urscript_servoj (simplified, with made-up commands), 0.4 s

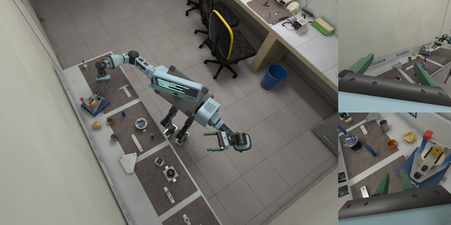R joints 150 105 -101 95 -58 83 -56, 407 -547 985, 46 54 -71, 76 -65 0, 30. L joints 32 73 65 118 -51 70 -26, 346 388 1272, 67 -74 -7, -71 -62 -33, 110. Torso joints 344. Base. Camera 873 439 2513, -38 -26 -89, -63 77 4
right: servoj([2.6251, 1.8331, -1.7646, 1.6639, -1.0113, 1.4421, -0.9807])
right: rq_move(184)
left: servoj([0.5652, 1.2748, 1.1309, 2.0667, -0.8958, 1.2202, -0.4610])
left: rq_move(0)
set_torso([0.344])
set_base([0.000, 0.000, 0.0000])

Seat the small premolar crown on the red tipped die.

right: servoj([2.6247, 1.8333, -1.7653, 1.6609, -1.0103, 1.4426, -0.9835])
left: servoj([0.5654, 1.2767, 1.1309, 2.0688, -0.8963, 1.2182, -0.4588])
set_base([-0.013, -0.036, 0.0000])
